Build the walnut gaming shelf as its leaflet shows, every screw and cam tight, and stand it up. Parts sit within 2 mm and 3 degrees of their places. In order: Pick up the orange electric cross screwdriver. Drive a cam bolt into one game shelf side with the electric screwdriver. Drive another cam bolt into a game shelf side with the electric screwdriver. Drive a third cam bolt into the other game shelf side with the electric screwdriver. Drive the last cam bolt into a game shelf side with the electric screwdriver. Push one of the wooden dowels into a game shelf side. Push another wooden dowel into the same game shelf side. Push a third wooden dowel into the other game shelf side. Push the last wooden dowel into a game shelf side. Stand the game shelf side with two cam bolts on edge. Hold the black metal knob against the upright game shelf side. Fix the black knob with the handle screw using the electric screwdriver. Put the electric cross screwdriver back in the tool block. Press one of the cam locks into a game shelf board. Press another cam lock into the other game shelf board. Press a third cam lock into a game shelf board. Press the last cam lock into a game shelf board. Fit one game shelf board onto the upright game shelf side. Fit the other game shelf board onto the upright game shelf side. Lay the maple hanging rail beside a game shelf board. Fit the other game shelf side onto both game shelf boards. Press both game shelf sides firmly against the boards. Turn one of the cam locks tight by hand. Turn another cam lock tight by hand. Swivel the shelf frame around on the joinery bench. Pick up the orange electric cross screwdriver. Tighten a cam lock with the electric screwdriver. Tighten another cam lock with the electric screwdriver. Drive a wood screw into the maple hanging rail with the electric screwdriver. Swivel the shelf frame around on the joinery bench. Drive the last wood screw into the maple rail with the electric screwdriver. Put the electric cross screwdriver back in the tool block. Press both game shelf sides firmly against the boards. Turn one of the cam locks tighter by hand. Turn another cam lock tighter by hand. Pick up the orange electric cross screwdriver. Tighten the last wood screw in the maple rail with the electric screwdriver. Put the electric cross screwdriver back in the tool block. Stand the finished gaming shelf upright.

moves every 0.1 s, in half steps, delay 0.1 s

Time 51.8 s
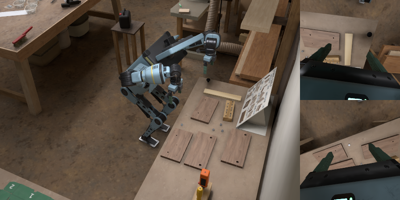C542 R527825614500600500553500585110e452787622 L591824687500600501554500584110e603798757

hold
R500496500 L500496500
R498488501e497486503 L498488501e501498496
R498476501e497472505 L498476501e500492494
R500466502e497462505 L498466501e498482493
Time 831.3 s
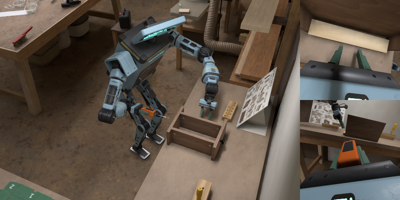C542 R482876635591500458461458418042e413839594 L575873606477587455411500545044e584807706

L493528488
L495512488
L493502486
L493502486
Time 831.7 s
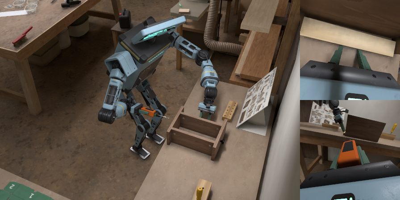C542 R482876635591500458461458418042e413839594 L573877603478587455411500545044e582810703

L491500485500502500500
L495500488
L496500493
L497500495
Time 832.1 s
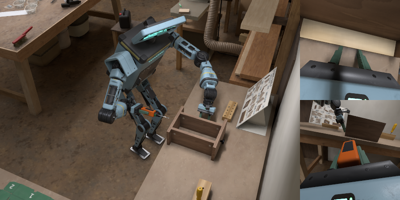C542 R482876635591500458461458418042e413839593 L572877601477587456411500545044e579810700

hold
hold
hold
L502494507e510490509
L506488518
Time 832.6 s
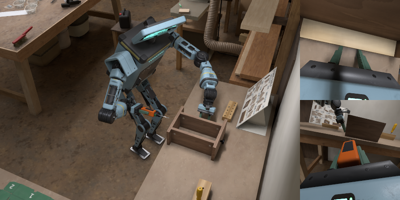C542 R482876635591500458461458418042e413839594 L572877601477587456411500545044e579810700

L512474534
L503462544498500501500
L465464541495500503500
L428478532493500504500e527476533
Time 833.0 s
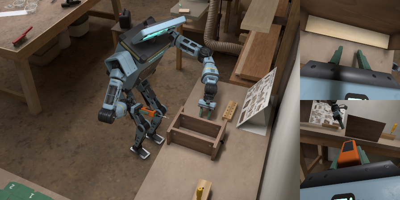C542 R482876635591500458461458418042e413839593 L573870608477586454411500545044e586806707

L436490519
L462496511498500501500
L478498507498500501500
L482498506
